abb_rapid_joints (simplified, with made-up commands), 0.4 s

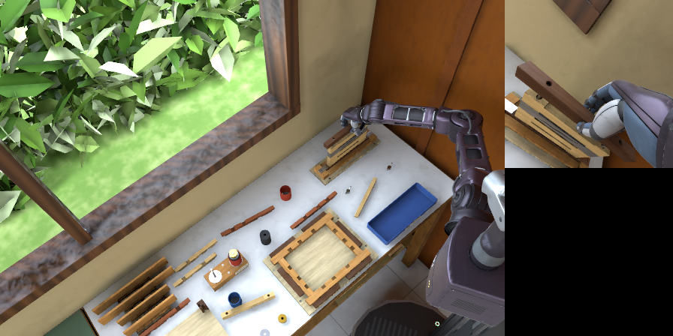R joints 17 76 -29 82 52 -45 42, 469 -531 1010, 3 -2 -100, 87 -50 3, 15, tips 13 25 104, 20 53 105, 6 53 105, -8 33 51, -18 33 46. Torso joints 816. Base. Camera 287 488 2397, 28 -46 -85, -92 -37 -10
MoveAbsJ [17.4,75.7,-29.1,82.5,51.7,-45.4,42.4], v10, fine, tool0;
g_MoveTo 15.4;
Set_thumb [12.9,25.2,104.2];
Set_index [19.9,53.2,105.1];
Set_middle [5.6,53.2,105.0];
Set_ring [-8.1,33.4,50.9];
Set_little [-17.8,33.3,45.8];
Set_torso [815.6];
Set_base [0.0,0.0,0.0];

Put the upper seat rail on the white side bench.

MoveAbsJ [18.4,78.6,-28.1,85.2,54.3,-48.2,42.2], v80, fine, tool0;
g_MoveTo 0.9;
Set_thumb [13.9,40.1,99.5];
Set_index [19.0,46.6,103.2];
Set_middle [5.1,45.6,102.1];
Set_ring [-8.1,33.4,48.9];
Set_little [-17.8,34.3,43.8];
Set_base [0.1,0.1,0.0];
